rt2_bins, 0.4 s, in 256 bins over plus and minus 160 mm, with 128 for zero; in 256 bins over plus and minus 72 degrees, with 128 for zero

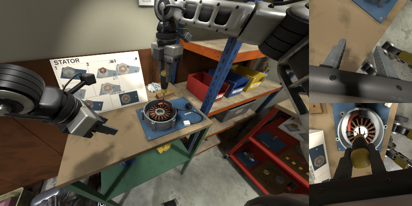R 485 -157 230, -3 -2 -100, -91 -42 3, 29. L 360 73 150, 26 -41 -88, -84 -54 0, 54. Base. Head -14 40. Camera 122 -21 420, 74 -19 -65, -25 -97 0

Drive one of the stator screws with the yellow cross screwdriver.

0 128 128 128 129 128 39 210 128 128 128 128 128 128 130 128 128 128 128 128
